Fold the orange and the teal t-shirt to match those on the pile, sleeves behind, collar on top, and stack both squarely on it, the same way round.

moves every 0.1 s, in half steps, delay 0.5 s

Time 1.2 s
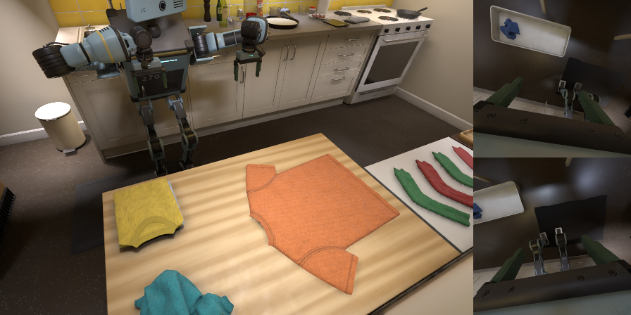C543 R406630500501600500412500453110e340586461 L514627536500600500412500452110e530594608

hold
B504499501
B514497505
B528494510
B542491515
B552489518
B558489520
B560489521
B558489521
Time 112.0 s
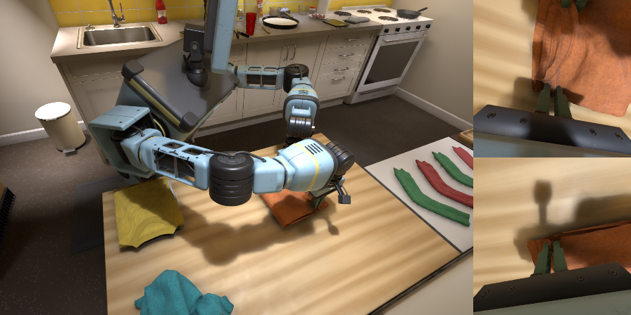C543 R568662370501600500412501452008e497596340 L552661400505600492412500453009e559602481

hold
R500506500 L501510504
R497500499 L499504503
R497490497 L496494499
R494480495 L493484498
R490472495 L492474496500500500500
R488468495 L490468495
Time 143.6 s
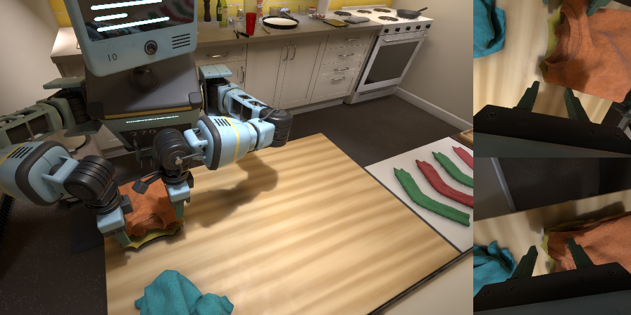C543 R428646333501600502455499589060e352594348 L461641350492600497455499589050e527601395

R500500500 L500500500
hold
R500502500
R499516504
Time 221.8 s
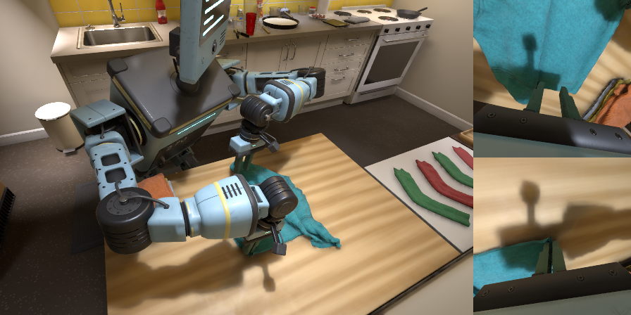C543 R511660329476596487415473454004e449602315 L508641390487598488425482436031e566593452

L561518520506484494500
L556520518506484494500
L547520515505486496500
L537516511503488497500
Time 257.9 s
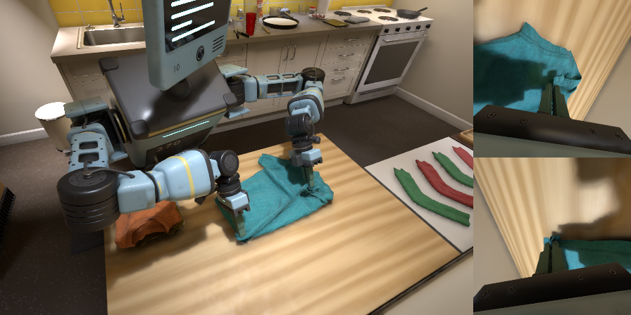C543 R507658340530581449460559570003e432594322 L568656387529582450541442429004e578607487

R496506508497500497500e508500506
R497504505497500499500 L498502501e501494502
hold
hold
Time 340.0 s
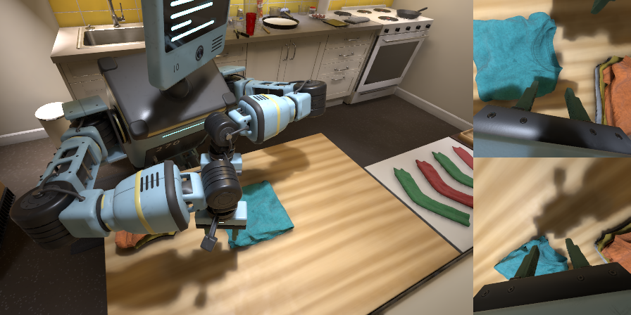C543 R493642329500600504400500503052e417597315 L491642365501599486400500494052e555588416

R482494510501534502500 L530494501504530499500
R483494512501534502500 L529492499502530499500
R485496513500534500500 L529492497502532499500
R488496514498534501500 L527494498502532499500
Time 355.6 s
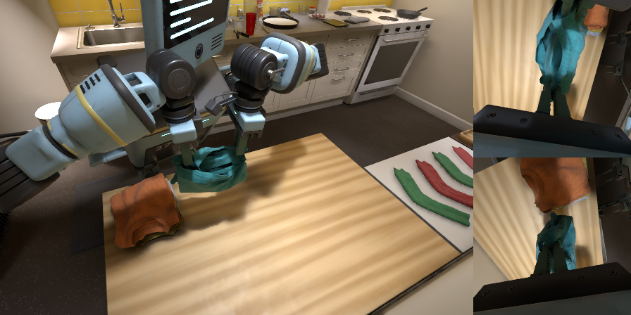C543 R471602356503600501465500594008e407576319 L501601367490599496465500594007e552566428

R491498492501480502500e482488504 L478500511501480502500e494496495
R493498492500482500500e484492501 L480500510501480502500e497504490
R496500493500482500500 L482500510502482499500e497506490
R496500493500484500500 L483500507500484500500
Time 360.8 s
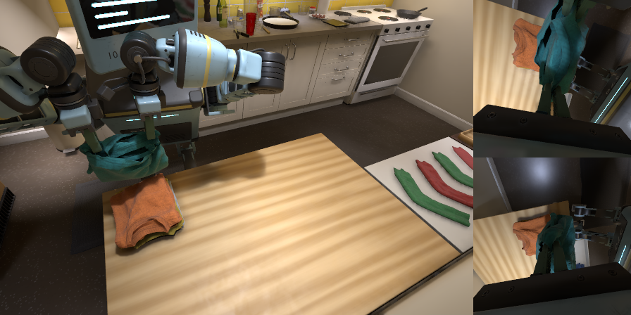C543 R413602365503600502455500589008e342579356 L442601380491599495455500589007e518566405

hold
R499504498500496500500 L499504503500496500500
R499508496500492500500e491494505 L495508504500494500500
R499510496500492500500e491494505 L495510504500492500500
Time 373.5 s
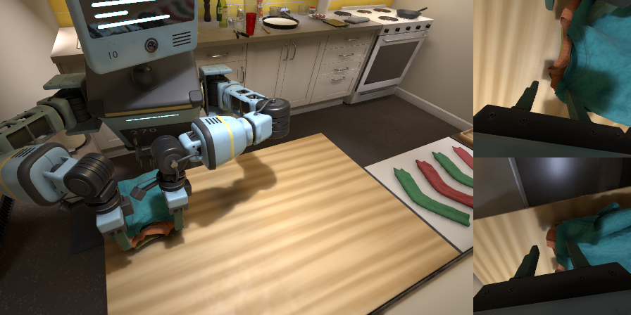C543 R431648329509599489456514589053e350600348 L460647344497599483455514588053e526594396

L501500497
hold
hold
R499500498
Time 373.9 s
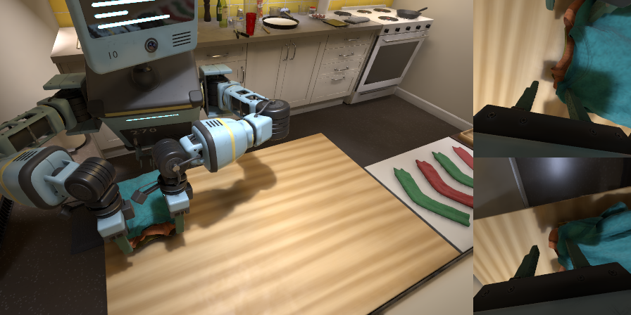C543 R432649327509599489456514589053e351601348 L461648342497599483455514588053e525595396

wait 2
R501486497 L501488496
R503472495502500499500 L504474492501500502500
R505460494504500501500 L504460492503500503500
R505456494505500503500 L505454494505500503500
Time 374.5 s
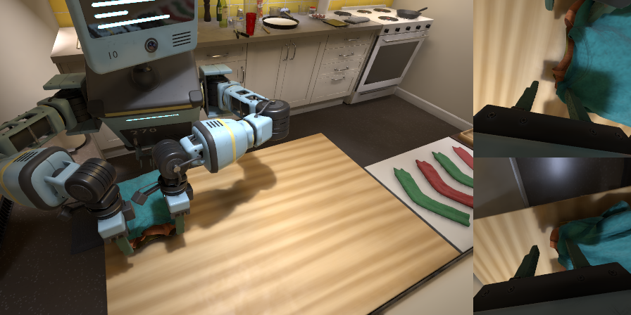C543 R432649327509599489456514589053e352601348 L461648341497599483455514588053e525595396

R505452494505500503500 L503452495
R503454495505500503500 L503454495505500503500
R501460497 L501460496e490476501
R501468497503500503500 L501468497505500503500
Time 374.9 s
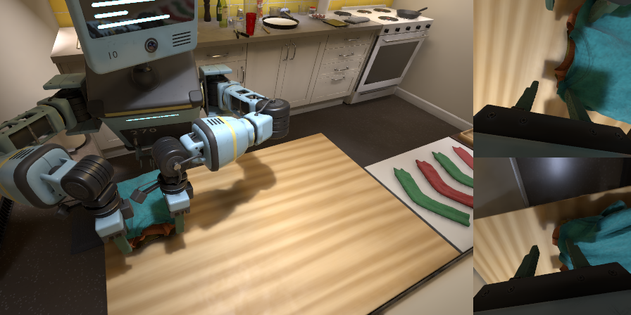C543 R433645326509599490456513589053e352600348 L462644341496599484454513588053e525594396

R500482500 L500482500
R500494500
hold
hold
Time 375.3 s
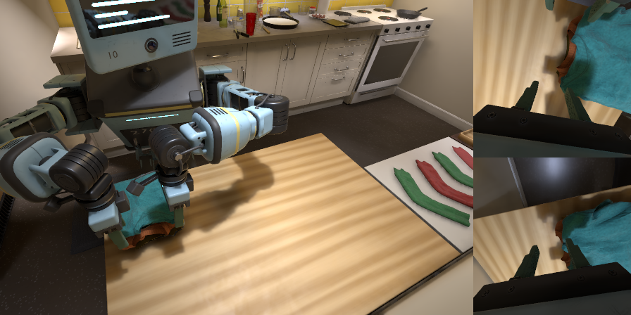C543 R433635325507600494456508589053e356596349 L463634340494599488454508589053e524591396

R488484502502500499540 L509486510500500500540
R474468504503502501540 L519472521502498499540
R460454506503504501540 L525460532504496499540
R453450511503504501539 L527458540506496498540
R444452514503504501500 L530456547506494498500
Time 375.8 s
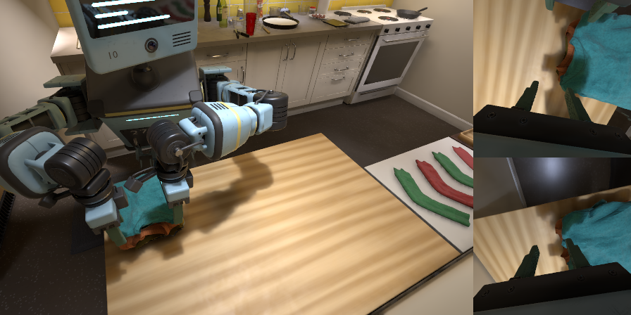C543 R433631325506600495456507589053e357593349 L463631339494599489454507589053e523588396

R438456516503504503500e449468518 L531458553506494498500
R431464520505506503500e442464523 L531464559505494496500
R428468525503506501500e434474525 L531468564505492496500
R423474529503506501500 L530470568506490498500
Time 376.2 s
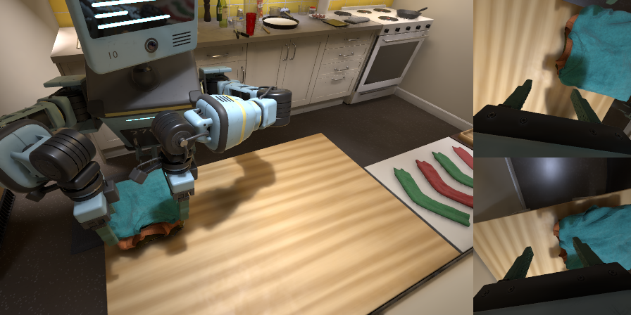C543 R429626325506600496457506590085e354591350 L466626343494599490453506588084e526586399

R419478530503506503500 L529474571506492498500e535484544
R422480531503506503500 L525476572506492498500e530482543
R423482535501506504500 L521480573505492496500e528484542
R425486536501506504500 L518486570503492497500
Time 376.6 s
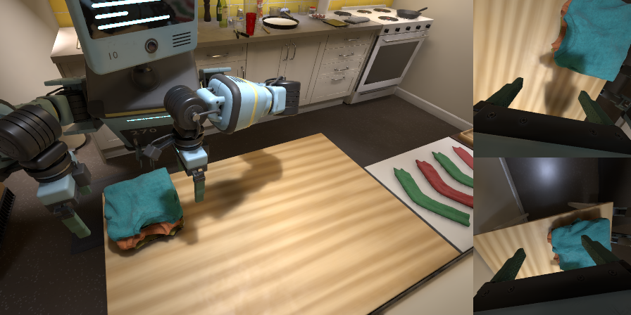C543 R415616329504600499460503592110e343585353 L472617355496600494450503586109e532582405

R431492534501506504500 L514490565504492499500
R442496529501504504500 L512494557506492498500
R453498523501502502500 L510496545
R471500513501502502500 L506498525502498499500
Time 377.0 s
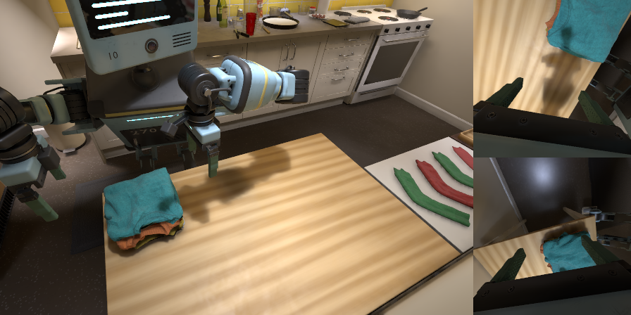C543 R399611335503600500464501593110e328584359 L478611370498600497444501583109e540578414

L501500510
L500502500
hold
hold
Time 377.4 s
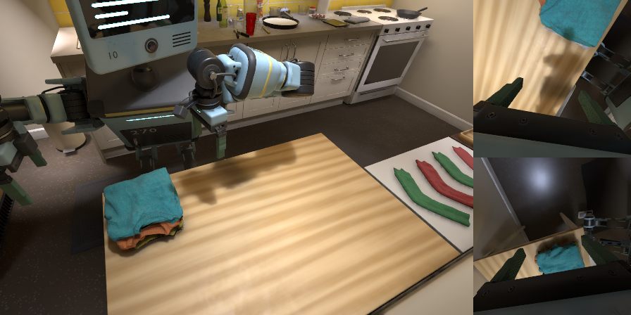C543 R384609342501600500468500595110e316585365 L482609384500600499439500579109e545577422

hold
R513512494501498497460 L487512493500502500460
R525524488501494497460 L475524489499506503460
R534536483501492497460 L465536484497508503460
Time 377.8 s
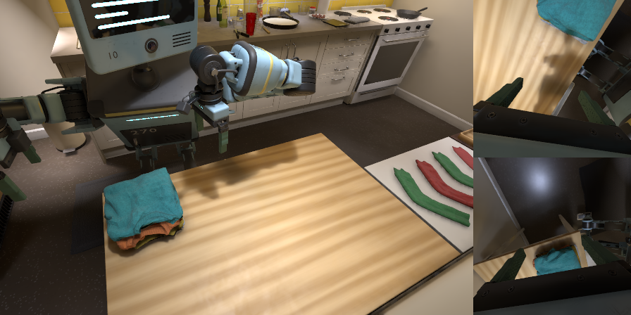C543 R380609344500600500469500595110e313586367 L482609387500600500438500579109e546577424

R541544483501492496460e518510484 L460544481497510503460
R545554484501492496472e520510483 L458554480497510505471
R545560484501490496500 L456558480497510505500
R546566485501490497500 L458564480499510503500e480522464
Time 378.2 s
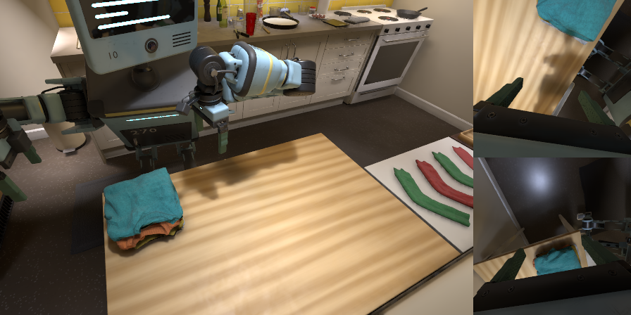C543 R381610344501600500469500595109e314587366 L481610387500600500439500579109e546577423

R545568490501492497500 L458568480499510503500e478522465
R542572493501494497500 L461570483499510503500e478528465
R539572496499494498500 L464570486498510501500e479528467
R534572500500494500500 L469570489500508500500
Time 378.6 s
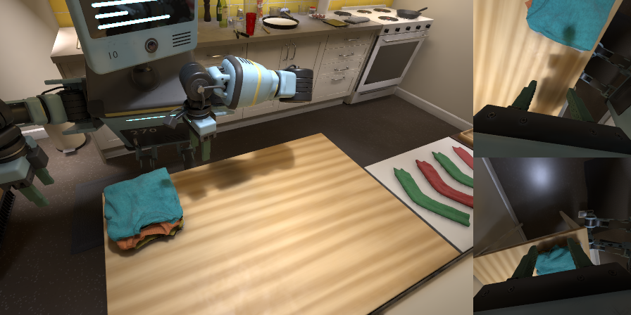C543 R390619340503600501463500593052e318589363 L473619383497600498444500583053e543580416

R526568502 L475568489
R518560503 L483560493500502500500
R512550505 L490550495
R506530505 L495528497
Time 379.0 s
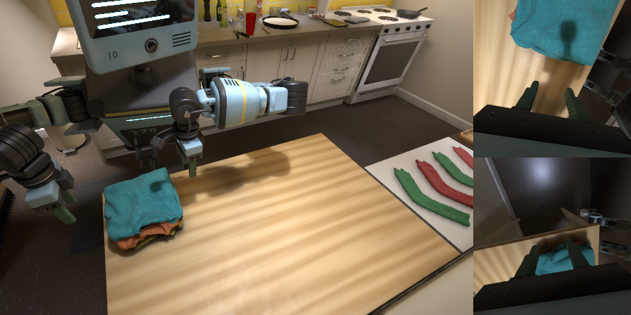C543 R399634338505600503457499590052e324594358 L464633378496600498451500587052e538585408

hold
R500500500
L500500500
hold
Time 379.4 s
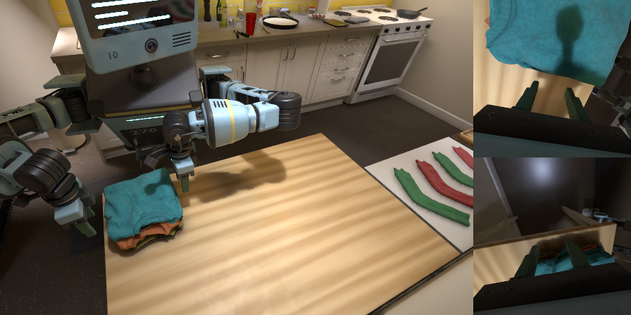C543 R405648338504600503455499589052e328600355 L459648376496600498454500589052e534592402

hold
R504498501 L498500501
R508498504 L497500499
R510498505 L495500497
R513500507 L494500495
R513498507 L492498496
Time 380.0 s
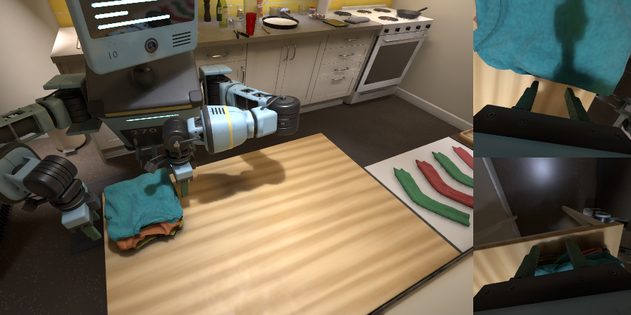C543 R406652338505600503455499589052e328602355 L458651376496600498454500589052e533594401

R515498508 L492498496
R516498510 L492500496
R518500509 L494500495
R515498508 L493500498
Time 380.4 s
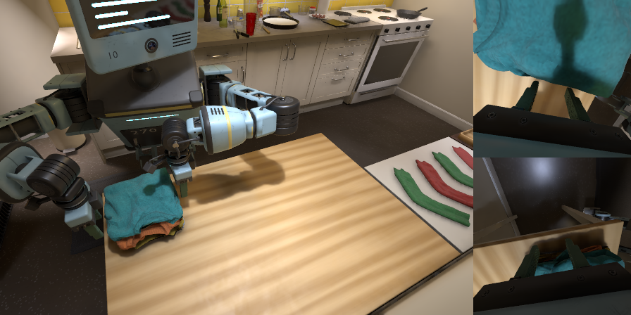C543 R408652339505600503455499589052e329602354 L457651375496600498455500589052e533594401

R515498508 L493500498
R515498508 L492500496
R514500506 L494500495
R512500505e508492498 L495500497
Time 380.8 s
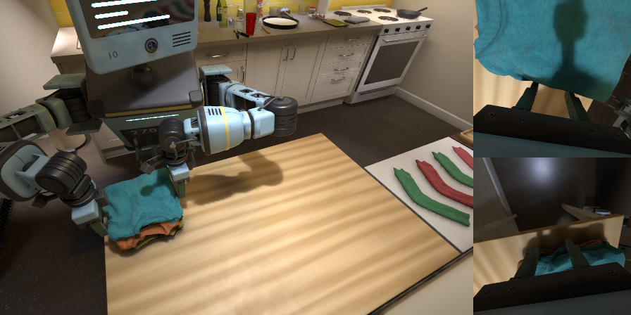C543 R411651341505600503455500589052e332602353 L456651374496600498454500589052e531594400

R508498506 Le500496500
L497498499
R503498501
hold
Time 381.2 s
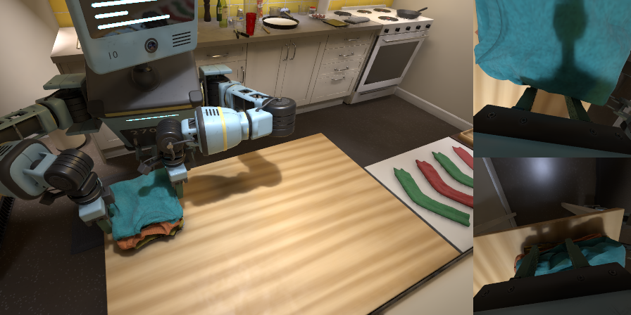C543 R414651343505600503455500589052e334601352 L454651374496600498454500589052e530594399

hold
R495498497 L503500503
R487498493 L508500504
R485498492 L509498503
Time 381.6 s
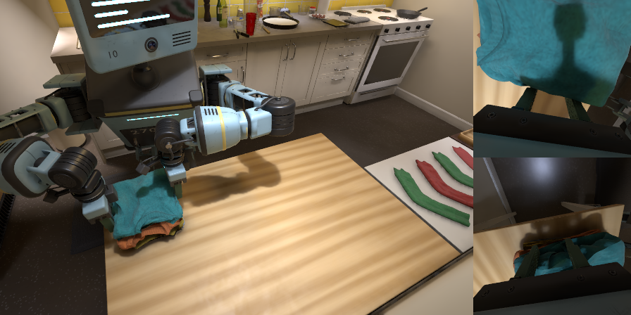C543 R416651344505600503455500589052e336599352 L454651373496600498454500589052e529594398

R482496491 L510496505
R480494490 L513492507
R478490490500500500508 L515490508500500500508
R478480490 L518480509
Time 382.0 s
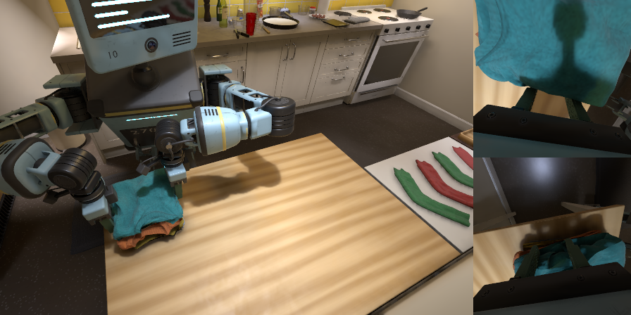C543 R415651343505600503455500589052e336599352 L454651374496600498454500589052e529594398

R478468490500502500513 L518468509500498500510
R474454491498504501500 L519452509500496500500
R473444494500504500510 L522442510500496500510e516470524
R471438495500504500500 L527438512500494500500e518464530
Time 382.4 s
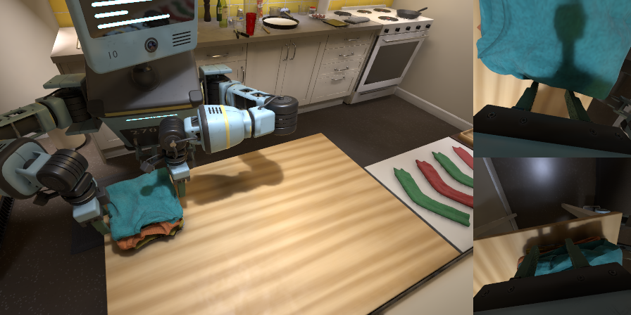C543 R411650341505600503455499589052e332600353 L457650375496600498454500589053e532594400

R470438497500504500510 L530438514500494500510e518470530
R466436500499504503500 L532436515502494499500e518474530
R465438503499506503510 L535436516501496497510e519474532
R464438507499504503500 L537438518501496496500e517470534
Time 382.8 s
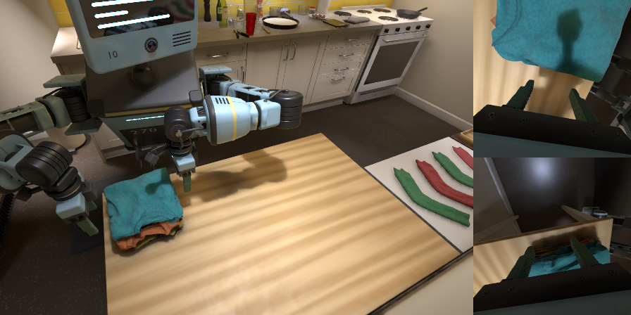C543 R406642339505600502456500590077e329597355 L461642377496600498453500588077e535591404

R463440510499504504510 L539440517503494495510
R465442509499504504500 L538442515503494497500
R468446510499504504500 L536446516503494497500
R471454509499504504500 L532454515
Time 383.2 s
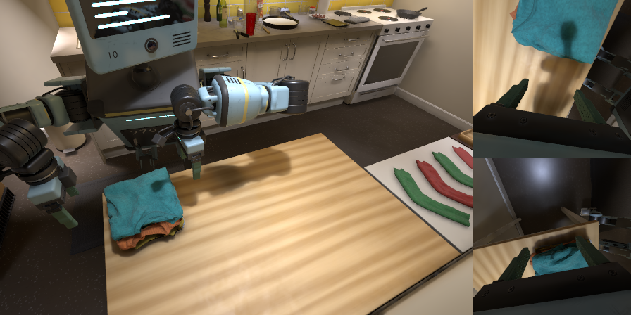C543 R399628339504600502459500591097e324592358 L467628380496600498449500586097e539584410

R476462510 L527462512501496497500
R487476504499502503500 L516478505
R496492501 L505492503
hold
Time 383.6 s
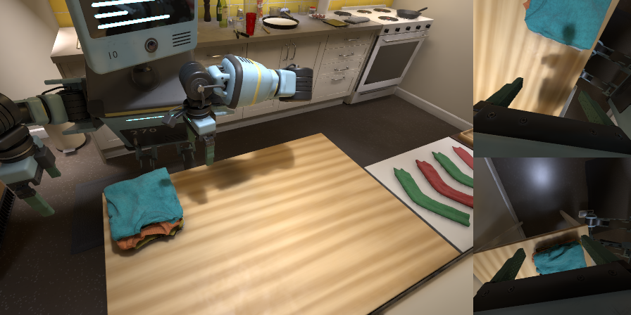C543 R391615341502600501462500593110e321588361 L475615384498600499446500584110e543579417

hold
hold
hold
hold
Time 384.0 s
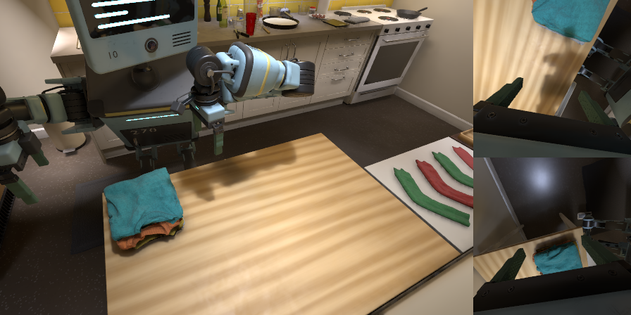C543 R387609342500600500464500593110e319585364 L480609386499600499444500583110e545577421

hold
hold
hold
hold
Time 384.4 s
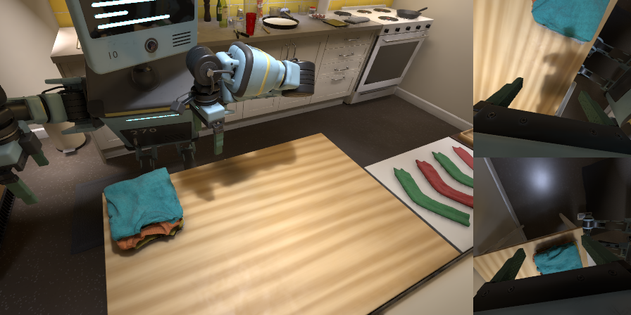C543 R387609342500600500464500593110e319585363 L480609386500600500444500583110e545577421

hold
hold
hold
hold
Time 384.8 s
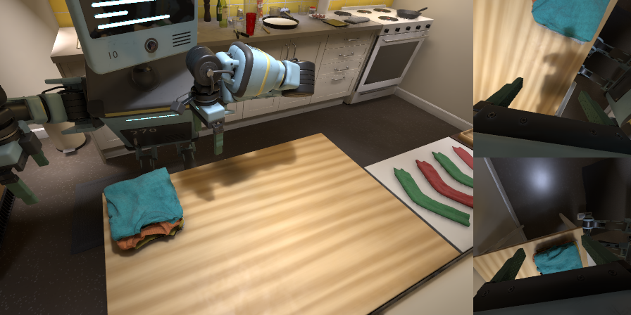C543 R387609342500600500464500593110e319585363 L480609386500600500444500583110e545577421

done
